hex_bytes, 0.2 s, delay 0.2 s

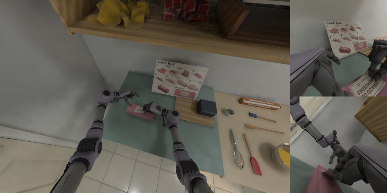R -5 686 321, -74 62 28, -55 -79 28, 0, tips 15 40 124, 21 49 125, 5 52 125, -12 43 56, -28 40 51. L -88 669 394, 58 79 -20, -51 16 -84, 52, tips 15 -1 124, 25 -92 125, 5 -44 74, -11 -40 66, -27 -37 60. Base. Head 0 57. Camera 786, 0 84 54, 100 0 0

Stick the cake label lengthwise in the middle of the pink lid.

800800800800800800FFF800800800800800800800800800800800800800800800800800800800800800772800800800800800800800800800800800800800800800800800800800800
